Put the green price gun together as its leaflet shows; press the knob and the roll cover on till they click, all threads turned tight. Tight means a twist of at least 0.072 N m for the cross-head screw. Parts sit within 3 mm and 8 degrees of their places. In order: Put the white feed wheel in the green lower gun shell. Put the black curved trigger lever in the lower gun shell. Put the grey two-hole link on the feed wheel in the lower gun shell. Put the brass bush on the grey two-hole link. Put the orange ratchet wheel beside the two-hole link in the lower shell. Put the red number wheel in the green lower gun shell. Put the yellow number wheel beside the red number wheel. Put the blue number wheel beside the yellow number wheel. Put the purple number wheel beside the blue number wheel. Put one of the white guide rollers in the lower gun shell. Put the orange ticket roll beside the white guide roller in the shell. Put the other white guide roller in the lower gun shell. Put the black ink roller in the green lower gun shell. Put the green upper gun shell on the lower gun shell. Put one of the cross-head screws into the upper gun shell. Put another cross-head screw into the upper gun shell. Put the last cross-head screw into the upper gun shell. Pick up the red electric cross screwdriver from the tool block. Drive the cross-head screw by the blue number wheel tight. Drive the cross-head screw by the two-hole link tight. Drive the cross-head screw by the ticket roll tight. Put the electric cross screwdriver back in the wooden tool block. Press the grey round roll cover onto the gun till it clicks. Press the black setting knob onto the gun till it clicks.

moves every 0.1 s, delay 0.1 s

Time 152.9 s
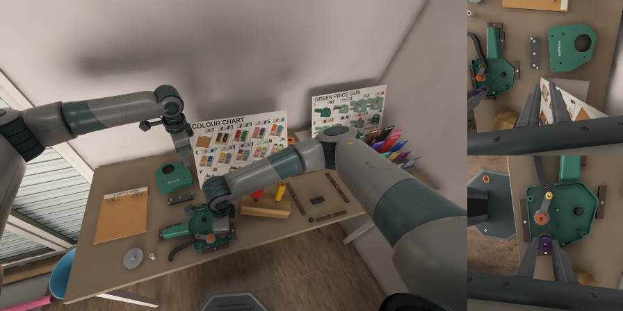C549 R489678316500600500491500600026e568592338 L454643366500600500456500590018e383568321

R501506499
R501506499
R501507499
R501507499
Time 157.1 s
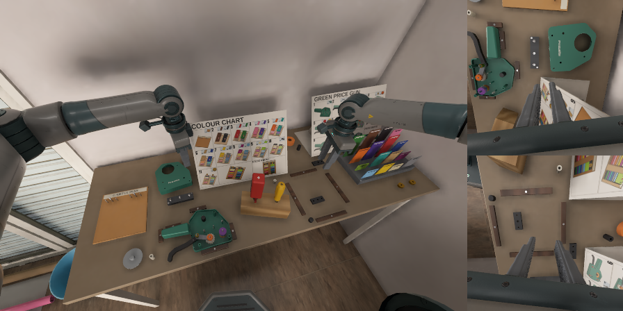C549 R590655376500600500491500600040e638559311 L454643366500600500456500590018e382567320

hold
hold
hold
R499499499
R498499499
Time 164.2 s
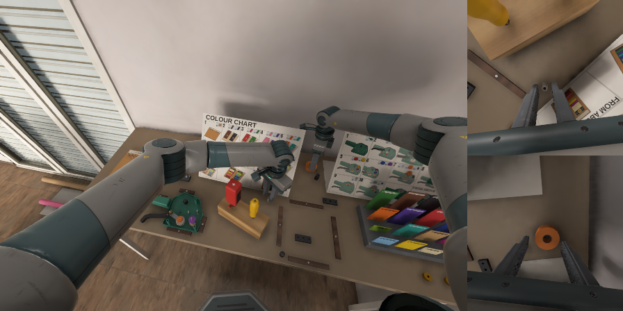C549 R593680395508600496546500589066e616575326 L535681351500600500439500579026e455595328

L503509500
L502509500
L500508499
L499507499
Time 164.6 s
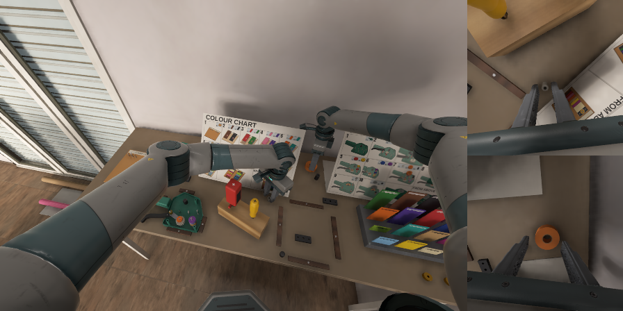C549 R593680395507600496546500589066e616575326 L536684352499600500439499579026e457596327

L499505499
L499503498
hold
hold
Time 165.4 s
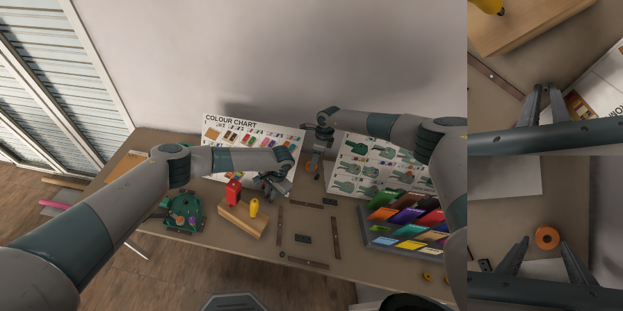C549 R593680395507600496546500589066e616575326 L536686352500600500439500579013e457597326

L499499499500500500500
hold
hold
L499485499
L498470499e497482509
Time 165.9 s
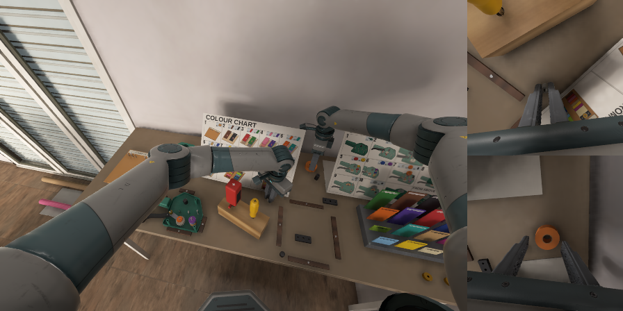C549 R593680395507600496546500589066e616575326 L536686352500600500439500579013e457597327

L491455502
L480450504499500500500
L461452510499497500500
L444458514499494500500
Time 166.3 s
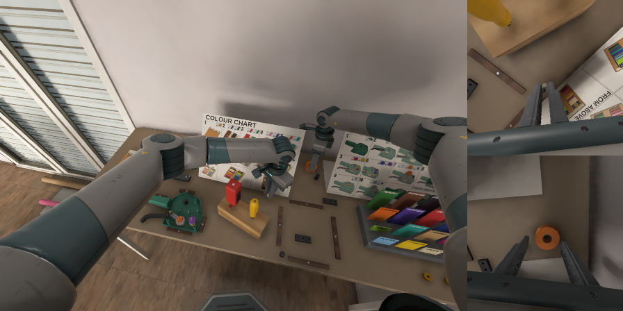C549 R593681395507600496546500589066e616575326 L533672353500600501439499579013e449588331

L431467516499488500500
L425474514499483500500e432485503
L421479509499480501500
L420483501499479501500
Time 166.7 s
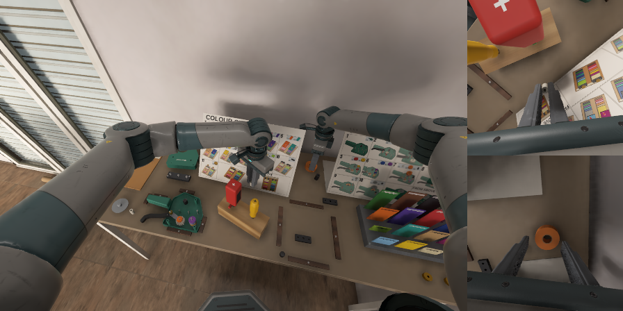C549 R593681395508600496546500589066e617575326 L510661358500600500428500569013e426583333

L420490491499478501500
L421495482500479500500
L422500474500486500500e427499474
L423504469e429497470
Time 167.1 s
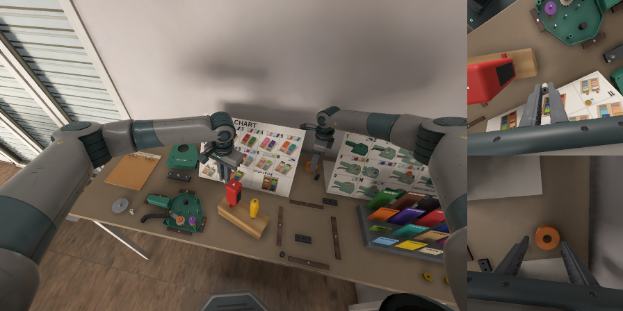C549 R593681395507600496546500589066e617575326 L484658355500600501413500550013e400582326

L425508466
L427512465
L431519465
L438526468
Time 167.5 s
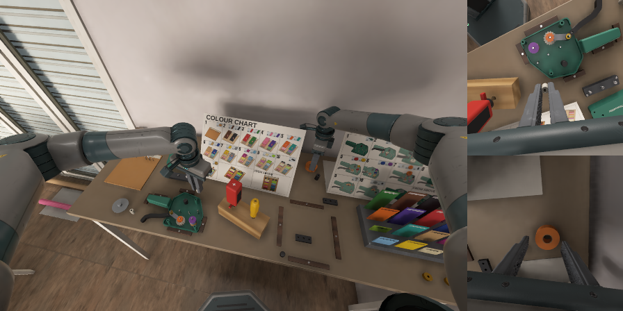C549 R593680395508600496546500589066e617575326 L459661344500600501412500547013e377582313

L455534476
L472537485
L487534492
L495526497500499501500
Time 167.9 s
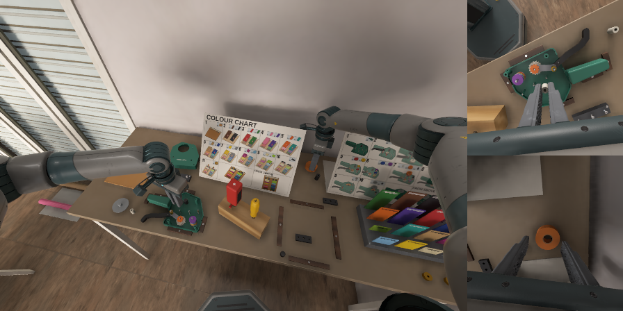C549 R593680396508600496546500589066e617575327 L444672337500600500412500547013e368587304

L499515499e503505501
hold
hold
hold
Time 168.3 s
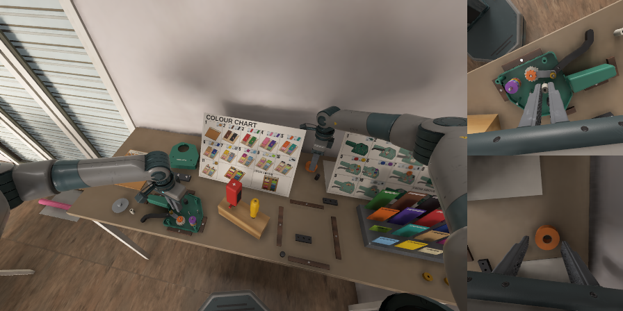C549 R593680395508600496546500589066e617575326 L443678337500600500411500546013e369588303

hold
hold
R500499499
hold
L501500499
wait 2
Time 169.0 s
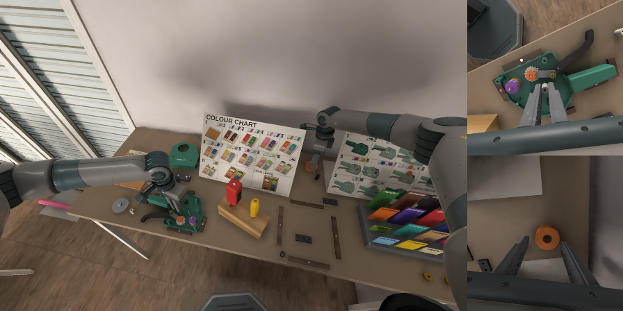C549 R593680395508600496546500589066e617575326 L444678337500600500411500546013e369588303

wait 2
L500500499
L501501500
L501502500500500499500
L500502499
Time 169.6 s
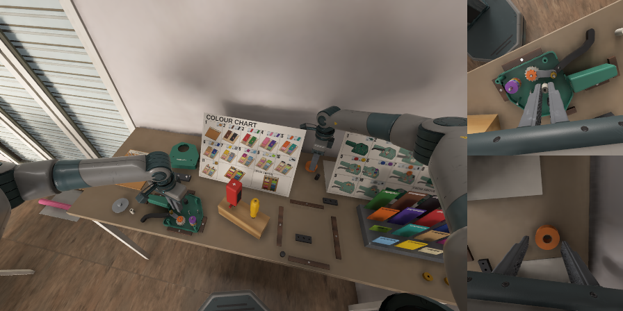C549 R593680395508600496546500589066e617575326 L444678337500600500411500546013e369588304

L500502499
L499502499
L499502499
L500503499
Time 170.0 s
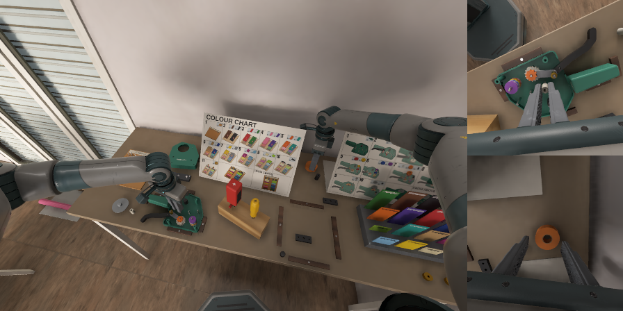C549 R593680395508600496546500589066e617575326 L444679337500600500411501546013e369589303

L500504499
L500505499
L499506499
L500506499
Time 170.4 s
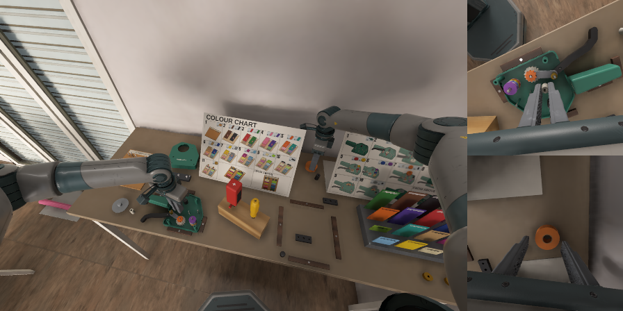C549 R593680395508600496546500589066e617575326 L444681337500600500411501546013e369590303

L500507499
L500507499
L500507499
L500506499
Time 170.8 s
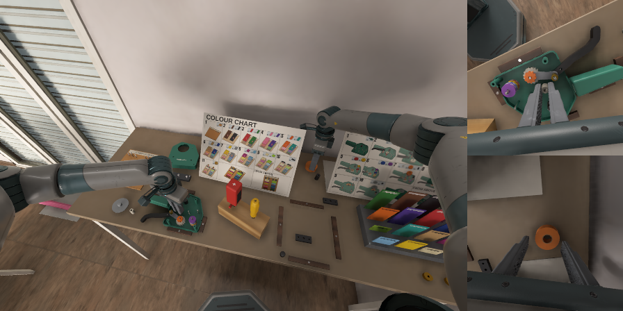C549 R593680395508600496546500589066e617575326 L444684337500600500411500546013e370591303

L500505499
hold
hold
hold
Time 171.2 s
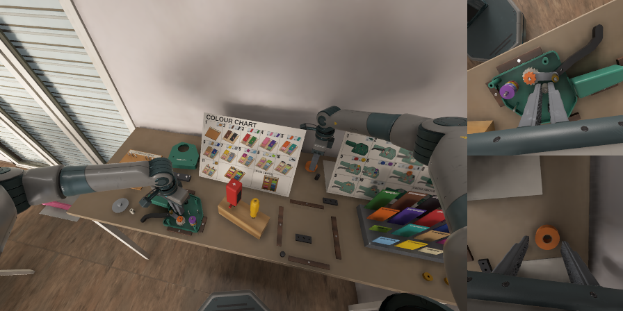C549 R593680395508600496546500589066e617575326 L444685337500600500411501546013e370592303

L499500499500500500510
L499500499500500500505
L499499499
R499503501 L500490499
R497508503500500501500 L500479499
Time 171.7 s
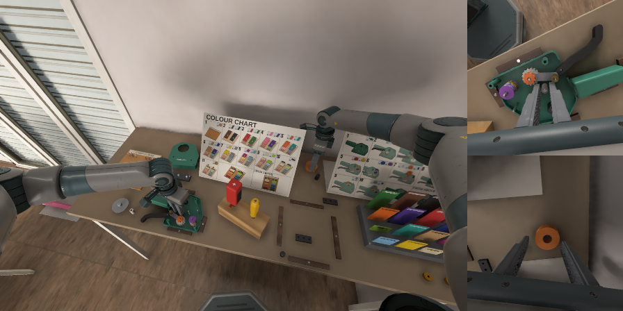C549 R593680395508600496546500589066e617575326 L444685337500600500411501546018e370592303

R497510503 L500469499
R498509502 L500466499
R499508500 L500470499
R500508499 L500476499
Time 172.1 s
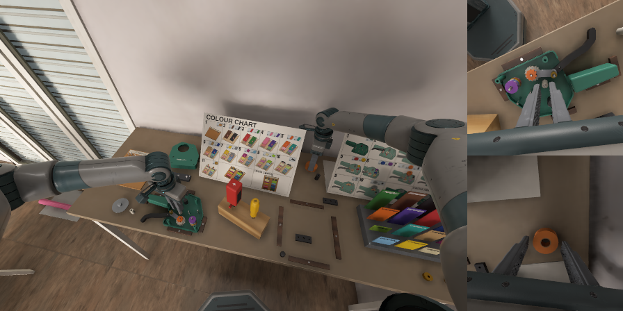C549 R593684397507600496546501589066e614578327 L444676337501600500411500546018e368587303

R500506499 L500485499500500501500
hold
R500501499
hold
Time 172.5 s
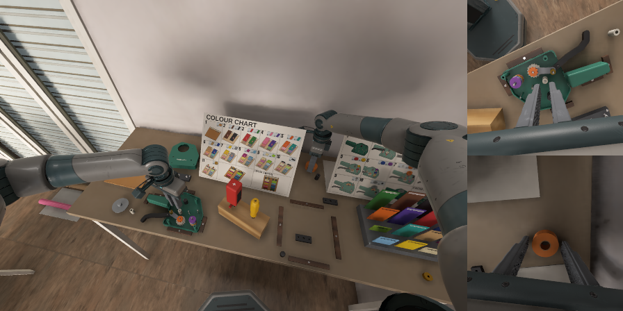C549 R593686397507600496546500589066e613579327 L444671337500600500411500546018e368585304

R500499498500499500460
R500499498500499500460
R500498499500500500460
hold
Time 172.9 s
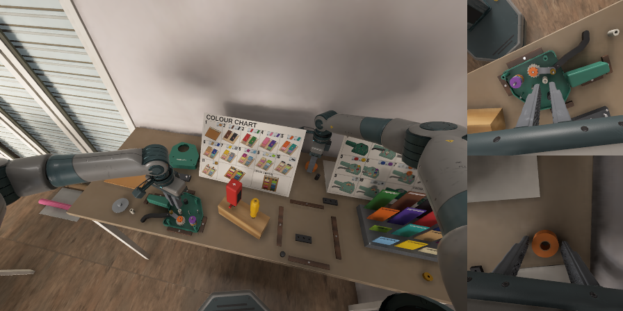C549 R593686397507600496546501589066e614579327 L444671337500600500411500546018e368585304

hold
R499499499501500500490
R499499498501500500490
R500499498500500500490
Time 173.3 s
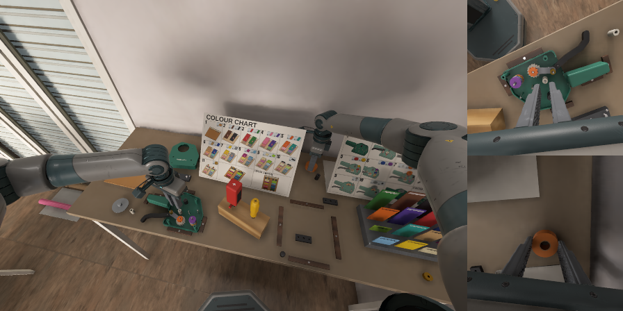C549 R593686397506600496546500589051e614579327 L444671337500600500411500546018e368585304

hold
hold
hold
hold
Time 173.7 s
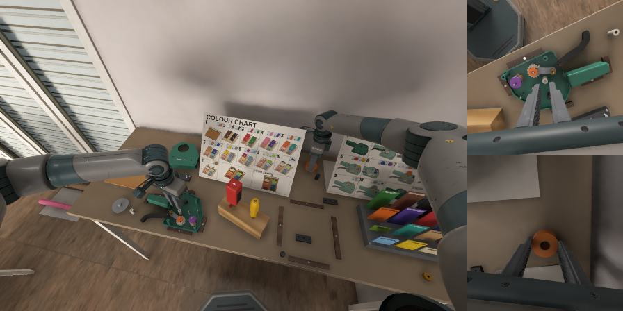C549 R593686397506600496546501589051e614579327 L444671337500600500411500546018e368585304

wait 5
R500485498 L495488498500500500508
R501468499e508480501 L489477496e489483496
R501446499 L475465493
R499432498 L463460489
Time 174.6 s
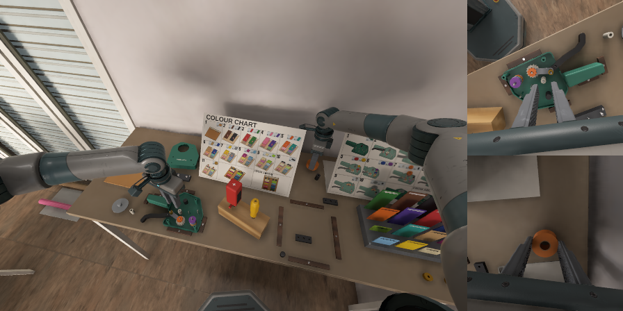C549 R593678397507600497546500589051e617574326 L441665336500600500411500546026e364581302

R498425494500498500500 L449460487
R495424489500496500500 L441464485
R490430475499494500500 L435471483
R483437460499492500500 L433476483
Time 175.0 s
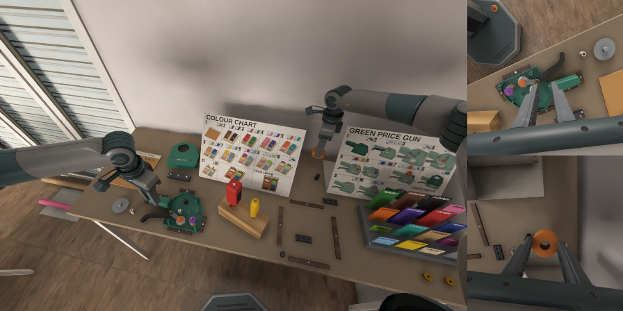C549 R592653394507600498543499590051e626560323 L422653332500600500411500546026e351571288

R475446448499490500500 L433484483500500500500
R466453442499489500500e519474483 L436492484e472479448
R456459444499489500500 L445504486e480488457
R446463450498489500500 L457513490e487494469
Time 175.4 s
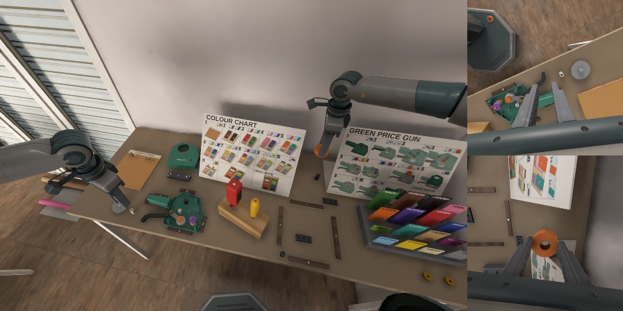C549 R582636377508600499531498595051e634551317 L401649327500600500411500546026e340564270

R436468461498488500500 L472518494
R429472472498488500500 L484517497
R423477481499488501500 L493511498
R420481488499489501500e448490539
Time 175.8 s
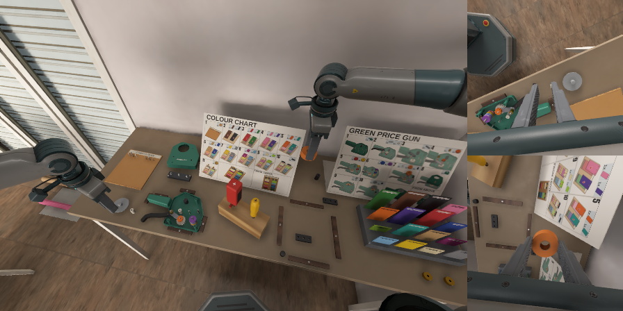C549 R559626366508600499518499598051e626546323 L393655325500600500411500546026e338565264

R418486493500489501500e441492540
R418492496500489500500e435493539
R418499497500489500500
R418505498500488501500
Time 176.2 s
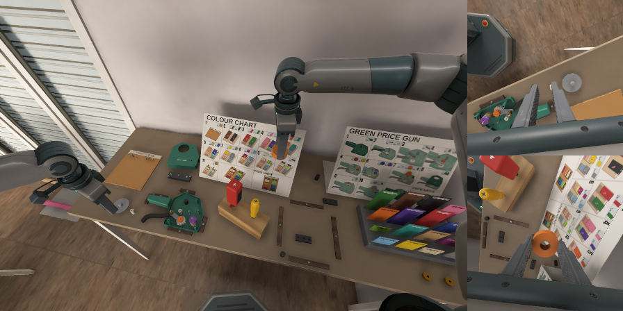C549 R531623364508600500505500600051e605543336 L393656325500600500411500546026e338565264

R419511497500488501500
R421517495500489501500
R423523492501489501500
R425528490501489501500e428520514
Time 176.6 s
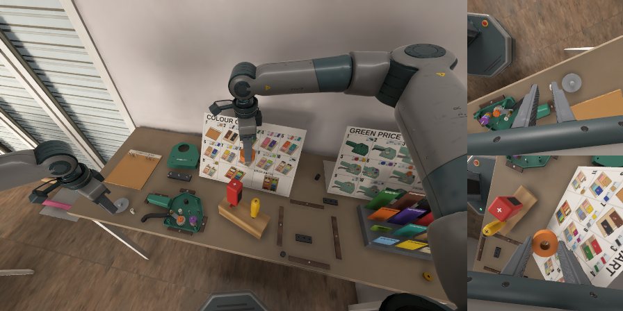C549 R504628363508600500492501600051e581547345 L393655325500600500411500546026e339565264

R427534487501488501500e428522509 L501499499
R429538485501488501500
R432542484501489501500
R435545483501489501500
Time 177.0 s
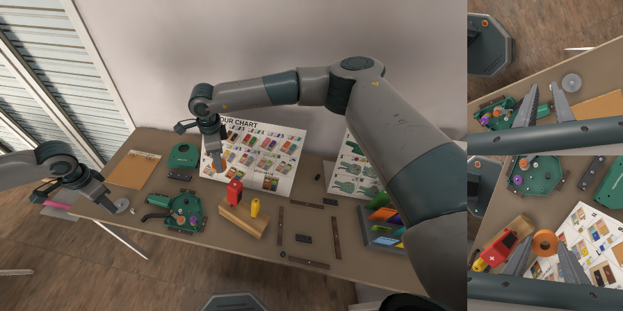C549 R480641358508600501478501598051e557555347 L394656325500600500411500546026e339565264

R438548482501489501500
R441550481501489501500
R445553481501490501500
R451554483501491501500
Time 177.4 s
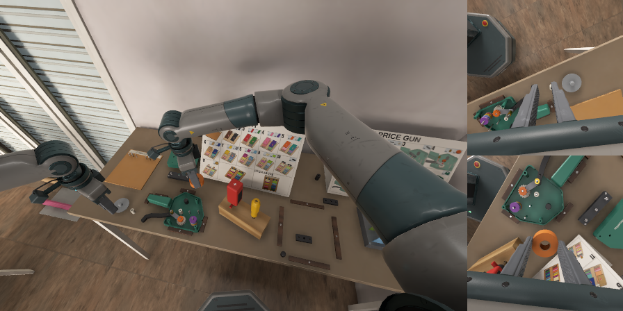C549 R459658352508600502466501594051e535568343 L394656325500600500411500546026e339565264

R465552487
R479547491
R491537496
R498527498
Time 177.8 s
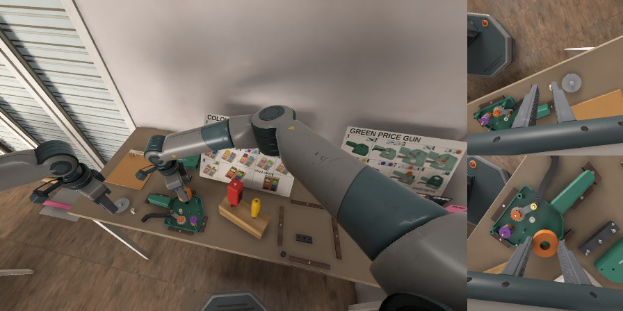C549 R449675348508600503462500592051e524579337 L394656325500600500411500546026e339565264

R501515500
R502507499
hold
hold
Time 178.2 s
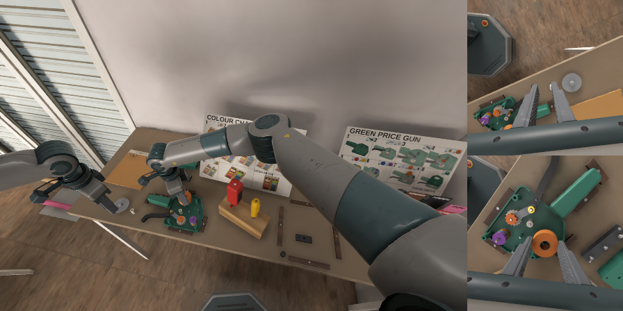C549 R448679348507600503462500592051e523581336 L394656325500600500411500546026e339565264

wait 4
R503499500 L503498499
hold
hold
hold
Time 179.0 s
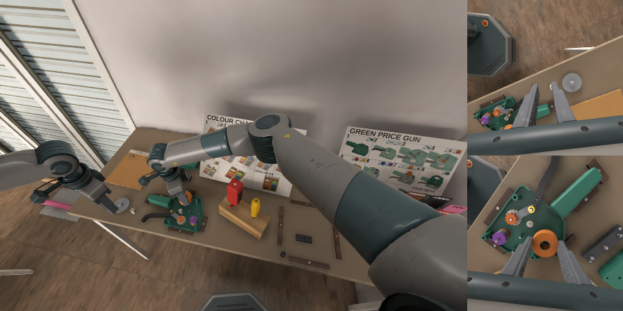C549 R449679349507600503462500592051e524581336 L394655325500600500411500546026e339565265

R501498499
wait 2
R501499498
R501500498
R500502498
R500502499
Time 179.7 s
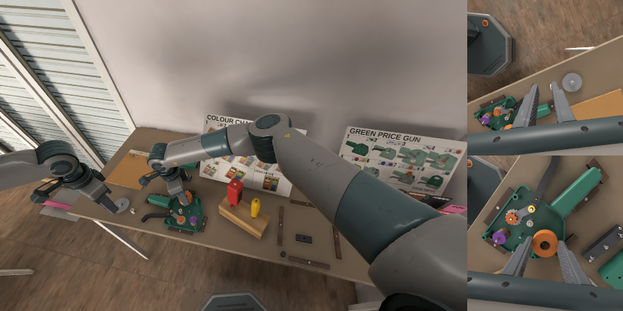C549 R449679348507600503462500592051e524582336 L394655325500600500411500546026e339565265

R501502499
R501502499
R501502499
R501502499
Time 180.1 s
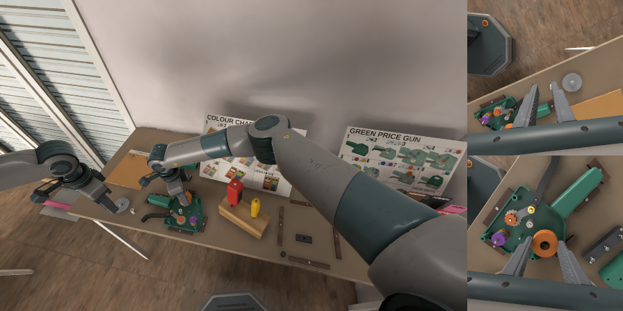C549 R449680348507600503462500592051e523582336 L394655325500600500411500546026e339565265

R501502499
R501504499
R501505499
R501506499
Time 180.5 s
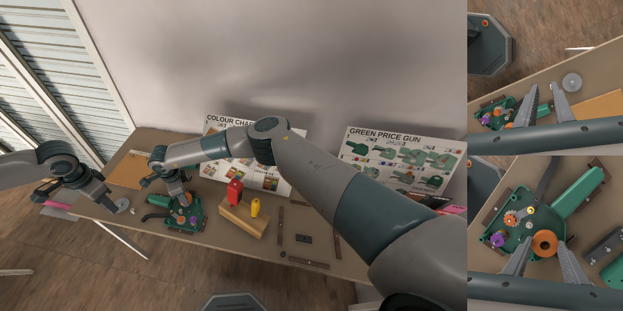C549 R449682348507600503462500592051e523583335 L394655325500600500411500546026e339565265

R501506499
R502506499
R502506499
R502505499
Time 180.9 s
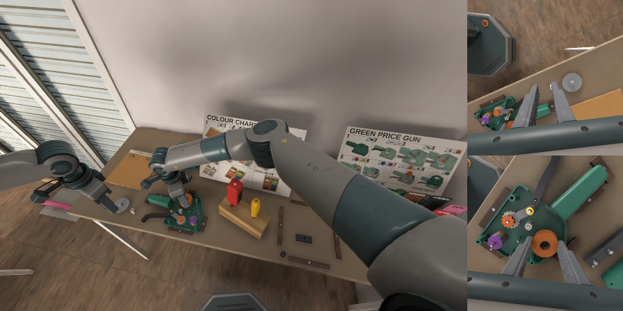C549 R449684348507600503462500592051e522585334 L394655325500600500411500546026e339565265

R501503499
R501501499
hold
hold
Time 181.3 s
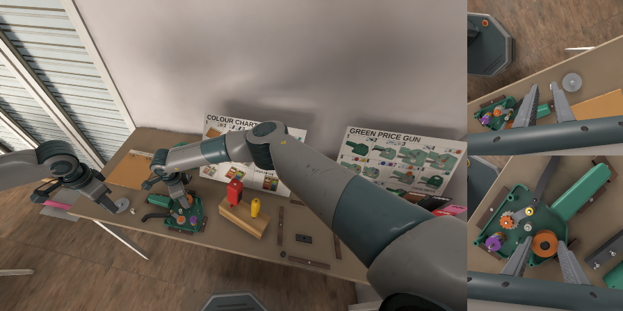C549 R449685349507600503462500592051e522586334 L394655325500600500411500546026e339565265

R501499498500500500510
R501499499500500500507
hold
R501491499
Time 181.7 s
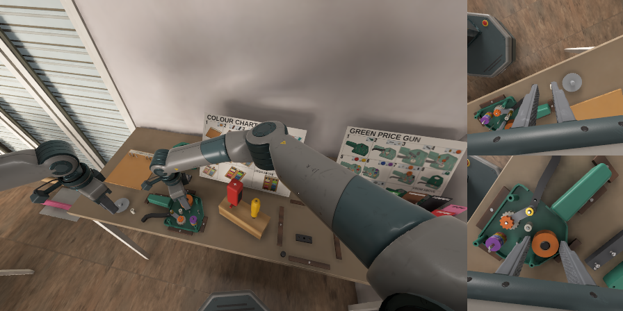C549 R449685349507600503462500592058e522586334 L394655325500600500411500546026e339565265

R501480499
R504468500500502501500
R507463501500506501500
R516457503500514501500
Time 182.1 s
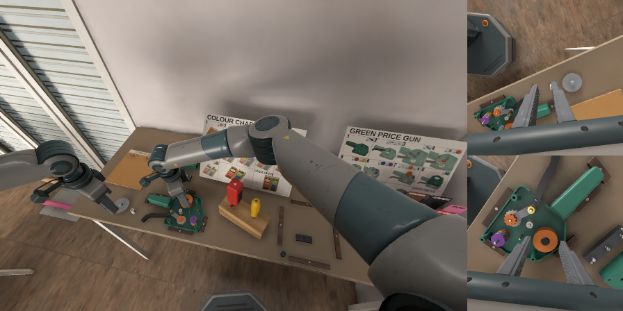C549 R449677349507600503464500593058e525580337 L394655325500600500411500546026e339565265

R526453505500524501472
R535449506499531501500 L502496505
R540447506499536501500 L503491514500499500500
R544447506499537501500 L504497523500498500500
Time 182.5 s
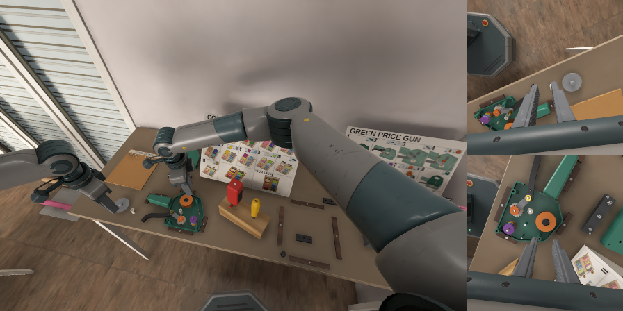C549 R459661351506600501495499600030e538571343 L394655327500600500411500546026e340565266

R547448506500538501500 L504512528500497500500
R549450505500538501500 L503532526500496500500
R550452504500538501500 L502548519500495500500
R552454503500538501500 L501554511
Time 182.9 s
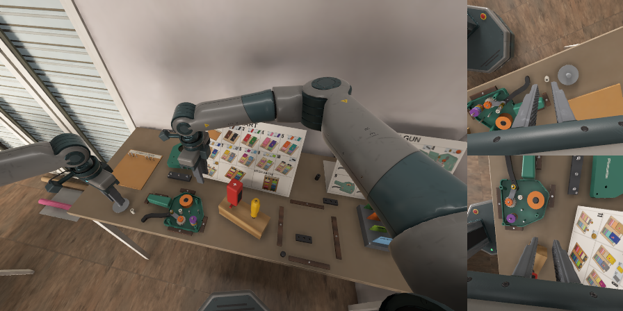C549 R475644353504600499539499592030e556561346 L395663336501600499409501542026e343570273

R555457501500538501500 L501551504501496501500e512522515
R558461499500538501500e559476496 L501541501501497501500
R562466496500538501500e562477493 L501529500
R564471494501538501500 L501517499
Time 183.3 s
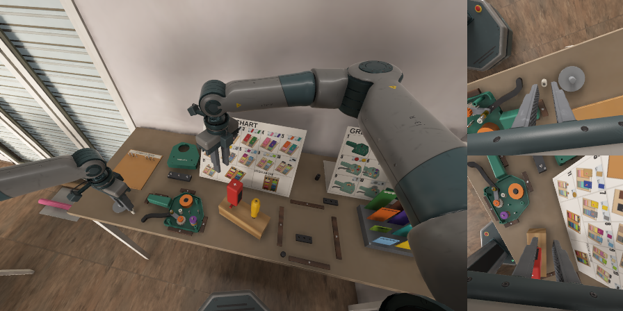C549 R494630354501600499575500566030e577553345 L395678337500600499408500539026e346576277

R566477492501538500500 L501508499
R567484491501538500500
R569490491501538500500
R569497492501538500500
